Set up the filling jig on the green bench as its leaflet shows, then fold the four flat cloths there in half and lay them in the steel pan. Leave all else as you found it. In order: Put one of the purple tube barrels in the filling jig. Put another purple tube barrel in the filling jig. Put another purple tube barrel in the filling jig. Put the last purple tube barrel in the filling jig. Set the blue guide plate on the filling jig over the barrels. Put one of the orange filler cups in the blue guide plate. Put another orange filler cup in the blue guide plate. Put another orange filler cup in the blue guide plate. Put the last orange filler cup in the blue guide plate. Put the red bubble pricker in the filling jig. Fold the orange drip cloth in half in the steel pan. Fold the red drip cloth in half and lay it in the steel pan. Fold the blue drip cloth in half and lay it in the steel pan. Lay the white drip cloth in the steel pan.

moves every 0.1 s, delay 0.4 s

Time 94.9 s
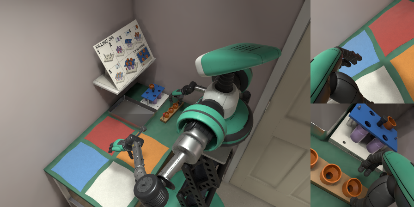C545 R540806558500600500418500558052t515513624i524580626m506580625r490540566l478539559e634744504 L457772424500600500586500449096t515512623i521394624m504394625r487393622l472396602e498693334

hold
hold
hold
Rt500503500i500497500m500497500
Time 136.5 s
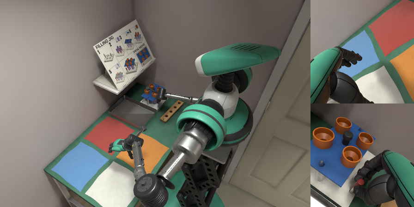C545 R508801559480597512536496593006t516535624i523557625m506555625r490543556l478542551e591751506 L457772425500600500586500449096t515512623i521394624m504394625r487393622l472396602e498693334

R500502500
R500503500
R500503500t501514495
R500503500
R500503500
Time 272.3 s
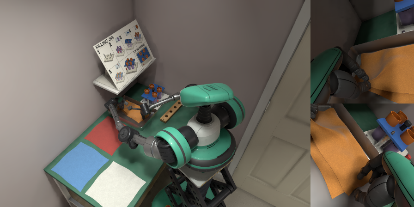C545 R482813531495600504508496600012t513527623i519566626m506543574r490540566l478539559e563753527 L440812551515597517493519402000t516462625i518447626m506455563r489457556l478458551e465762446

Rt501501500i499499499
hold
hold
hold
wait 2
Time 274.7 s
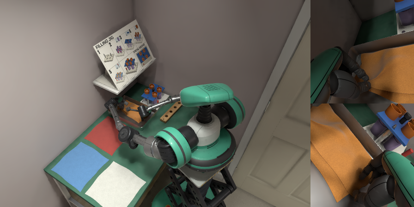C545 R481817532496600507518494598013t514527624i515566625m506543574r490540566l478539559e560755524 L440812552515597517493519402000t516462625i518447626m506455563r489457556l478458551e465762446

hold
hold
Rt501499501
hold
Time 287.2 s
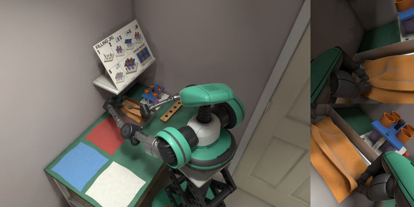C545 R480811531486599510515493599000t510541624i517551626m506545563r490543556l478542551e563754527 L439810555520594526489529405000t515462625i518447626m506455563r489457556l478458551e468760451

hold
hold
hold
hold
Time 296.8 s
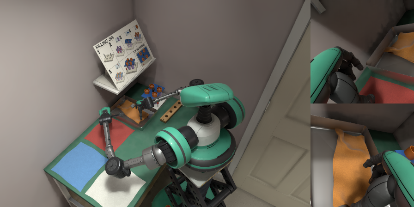C545 R472805533486599500464495593063t515494625i515600625m507543574r490540566l479539559e570748534 L422801517500594535533533412035t515488624i515419625m506457574r490460566l478461559e454768399

R491501506501492498500 L493501477494485499500
R491501507501492498500 L492501477494485499500
R492501507501492498500 L492502476494485498500
R492502507501492498500 L493504476495485497500
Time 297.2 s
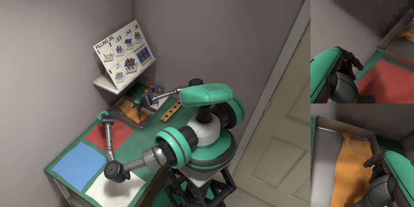C545 R469806536490599500452495588063t515494625i515600625m507543574r490540566l479539559e569746533 L418802507495597525553524419035t515488624i515419625m506457574r490460566l478461559e453766393

R492502507501492498500 L493505475495485497500
R491502507501492498500 L493505475495485496500
R492503507501492498500 L493505476496485496500
R493504506500493498500 L493505478497486496500
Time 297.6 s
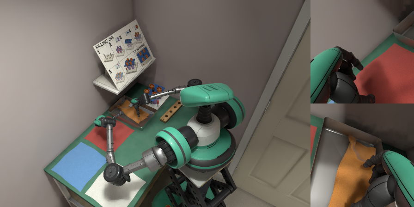C545 R465807539494600500442496581063t515494625i515600625m507543574r490540566l479539559e567746532 L415802496493598516571516432035t515488624i515419625m506457574r490460566l478461559e454765388

R494505505500494499500 L494504480497488497500
R495506504500495500500 L495504482497489497500
R496506503500497500500 L496503486497491498500
R497506503500497499500 L497502489498493498500
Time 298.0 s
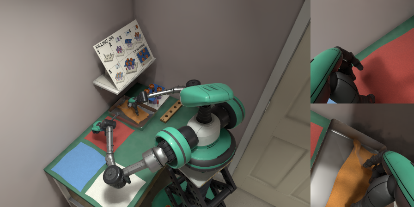C545 R462808542498600501432498574063t515494625i515600625m507543574r490540566l479539559e564746530 L412805485495599509586509449035t515488624i515419625m506457574r490460566l478461559e454763384

R498505502 L497502492498495498500
R499503501500499500500 L498502494499497499500
R500501501 L500500497499498500500
hold
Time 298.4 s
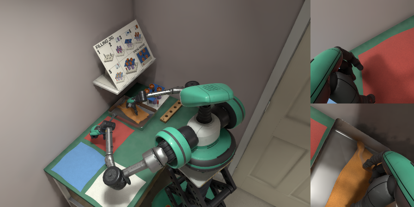C545 R459811544499600500428499569063t515494625i515600625m507543574r490540566l479539559e562748529 L410806477498600505593504463035t515488624i515419625m506457574r490460566l478461559e454762382

L500500500500500500500
hold
hold
R501501499e500497501
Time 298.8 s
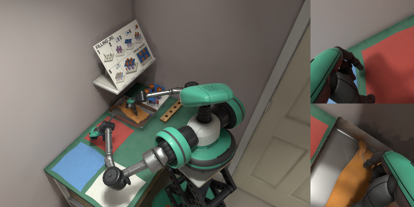C545 R459812545499600500426499568063t515494625i515600625m507543574r490540566l479539559e562748528 L410807475499600504594502467035t515488624i515419625m506457574r490460566l478461559e454762382

R502504498
R502506497
R503508496
R503508496
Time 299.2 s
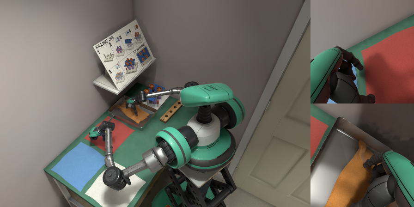C545 R459812545499600500426499568063t515494625i515600625m507543574r490540566l479539559e562748528 L409807475499600504594502467035t515488624i515419625m506457574r490460566l478461559e454762382

R502508497
R501507498
R501506499
hold
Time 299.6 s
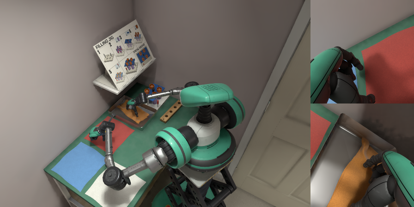C545 R460815543499600500426499568063t515494625i515600625m507543574r490540566l479539559e562749528 L409807475499600504594502467035t515488624i515419625m506457574r490460566l478461559e454762382

R501501500
hold
hold
R501501499500499500500i499500500
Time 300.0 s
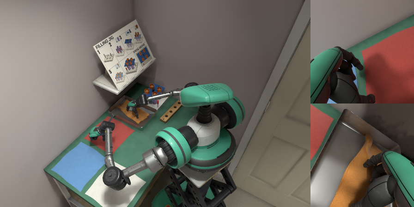C545 R460818543499600500426499568063t515494625i515600625m507543574r490540566l479539559e562750528 L409807475499600504594502467035t515488624i515419625m506457574r490460566l478461559e454762382

R502501498500497500500t500500499
R503501498500496500500
R503500497500495500500t500499499
R503500496500494500500
R503500496500494500500
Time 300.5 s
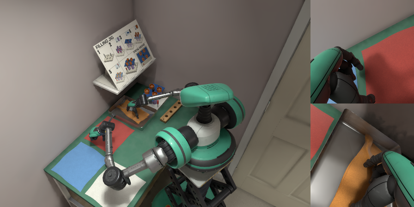C545 R461818542499600500426499567063t515494625i515601625m507543574r490540566l479539559e563750528 L409807475499600504594502467035t515488624i515419625m506457574r490460566l478461559e454762382

R504500497500494500500i501499500
R504500496500494500500i501498500
R504500497499494500500
R503500497499494500500t500500501
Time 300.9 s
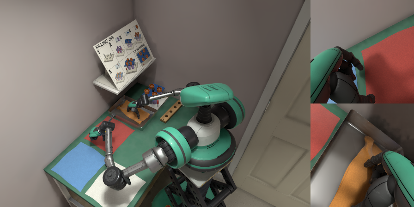C545 R462818541499600500421499561064t515493624i514601625m507543574r490540566l479539559e565750530 L409807475499600504594502467035t515488624i515419625m506457574r490460566l478461559e454762382

R502500497500495500500
R502500498500497500500
Ri500500501
Rt500501500
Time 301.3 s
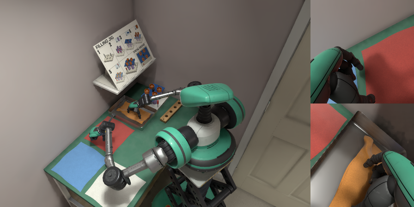C545 R464818540500600500415500553063t515493624i515600625m507543574r490540566l479539559e567750531 L409807475499600504594502467035t515488624i515419625m506457574r490460566l478461559e454762382

Ri500501500
hold
Rt500503501i500497501
R500499500t500508502i500492502m500500497r500500497l500501498
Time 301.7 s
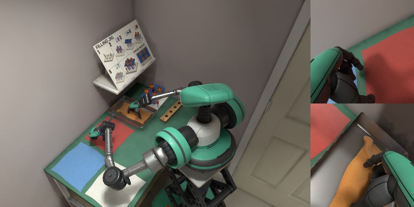C545 R464818539500600500413500550064t515493625i515600625m507543574r490540566l479539559e569750532 L409807475499600504594502467035t515488624i515419625m506457574r490460566l478461559e454762382

R500497500t500506501i500494501l501500497
R500495500t500506501i500494501m500500497r500500497l501500497
R500493500t500504500i500496500m500500497r500500497l501501498e500493502
R500494500t500494498i500507498m500500503r500500502l500500502
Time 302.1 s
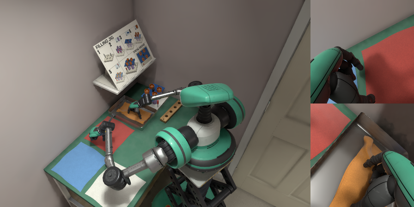C545 R464818539499600500413500550063t515494625i515599626m507543574r490540566l479539559e569750532 L409807475499600504594502467035t515488624i515419625m506457574r490460566l478461559e454762382

Rr500500502l500500502
Rt500493499i500508499
Rr500500502l500500502
Rt500499500
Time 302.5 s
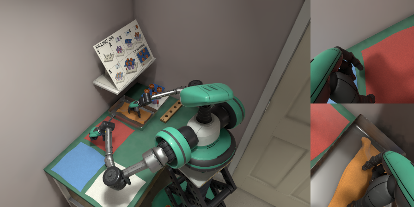C545 R464816539499600500413500550051t515501626i515591627m507543570r490540562l479540556e569749533 L409807475499600504594502467035t515488624i515419625m506457574r490460566l478461559e454762382

R500497499t500507500i500493500 Lt500494500i500506500
R499493499t500511500i500489500 Li500510500
R497488499500499500500t500511500i500489500 L501501500i500505500
R495482497t500510500i500490500 Lt500496500i500504500
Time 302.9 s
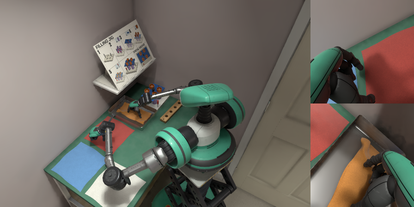C545 R464815539499600500413500550064t515493625i515601625m507543574r490540565l479539559e569748533 L409807475499600504594502467035t515488624i515419625m506457574r490460566l478461559e454762382

R491480493500498501500t500511500i500489500 L500502500t500497500i500503500
R485483486500496501500t500511500i500490500 L500503500t500497500
R481487482500495500500t500509500i500489500 L500504500t500499500i500500501
R478490479499494500500t500509500i500495500 L500503500t500495499i500504499m500500499r500500499l501500499
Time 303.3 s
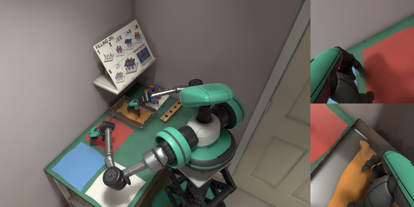C545 R463812538499600500413500549047t515505625i515589626m507543574r490540566l479539560e568747533 L410807475499600504594502467026t515483624i515426625m506457574r490460566l478461559e454762382

R477493478499493501500i500494500 L500503500t500499500i500501500m499500500r500500501l501500500
R476495478499493501500t500503500e479498483 L500503500t500497500i500504499m500500499r501500500
R475498479499493501500t500500499e478498481 L501502500t501494499i501507499m500500498r500500498l500500499
R475500479499493501500t500506499i500493499m500500499r500500498l500500499 L501502500t500499500i500501500m500500501r500501500l500500501
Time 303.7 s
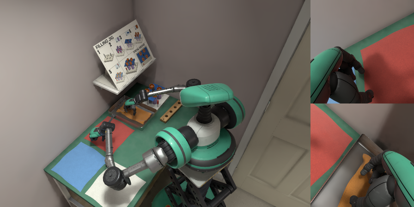C545 R456805532499600499410499544028t515517625i515576626m507543574r490540566l479539560e564745531 L409809475499600504594502467023t515480624i515428626m506457574r490460566l478461559e454763382

R476504480500493501500t500501500i500499500m500500501r499500500l501500500 L500503499t499501501i499497501m500500501r500500501l500500501
R477505482500493501500r500500501l501500500 L499502500t499503501i499495501l500500501
R481510486500494501500r500500501l500500501 L500502500
R487516491500496501500 L501502500
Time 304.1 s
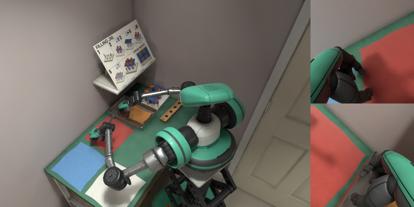C545 R446804522498600497406499534021t515521624i515572626m507543574r490540566l479539560e555744523 L410810475499600504594502467014t516475624i516434624m506457573r490460565l479461559e455763382

R493517496 L501502500
R497513499500499501500
R499508500 L500501500
R500504500500500500500
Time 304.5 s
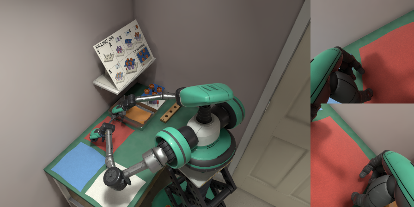C545 R437807515498600497403499525020t515522625i515571626m507543575r490540566l479539560e546747512 L409811475499600504594502467019t515477625i515429625m506457574r490460566l479461560e455763382

hold
hold
R500499500
R500500500 L501501500
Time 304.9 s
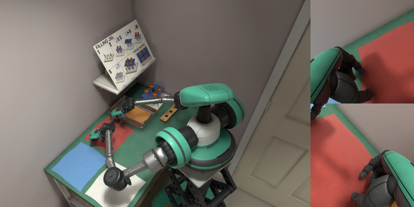C545 R435812515498600496403499523020t515522625i515571626m507543575r490540566l479539560e544750507 L409812475499600504594502467019t515477624i515429625m506457574r490460566l479461560e455764382

R500503500 L500503500
R499506500 L500506500
R499508500 L500508499
R499509500500500501500 L500510499
R499509500 L500510499
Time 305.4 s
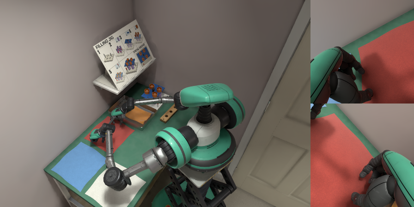C545 R435813514498600496403499523020t515522625i515571626m507543575r490540566l479539560e543750506 L410812475499600504594502467019t515477624i515429625m506457574r490460566l479461560e455764382

R500508500 L500509500
R500506500 L500507500
R500504500 L500504500
L500502499
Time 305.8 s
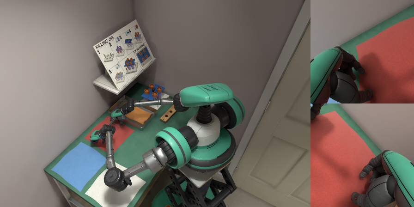C545 R435816514498600496403498523020t515522625i515571626m507543575r490540566l479539560e542752504 L409816475500600504594502467019t515477624i515429625m506457574r490460566l479461560e455765382

hold
hold
Rt500504500i500496500 Lt500496500i500503500
Rt500506500i500494500 Lt500494500i500505500
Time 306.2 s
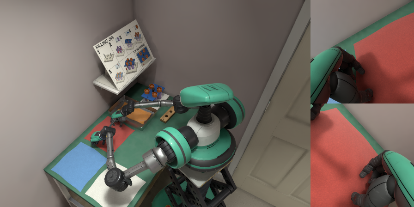C545 R435819515497600496403498523020t515522625i515571626m507543575r490540566l479539560e542753502 L409819475499600504594502467019t515477624i515429625m506457574r490460566l479461560e456766382

Ri500494500
Rt500506500i500493500 Lt500494500i500506500
Rt500506500i500493500 Lt500498500i500505500
Ri500493500 L499502500i500505500
Rt500508499i501493499 Li500506500
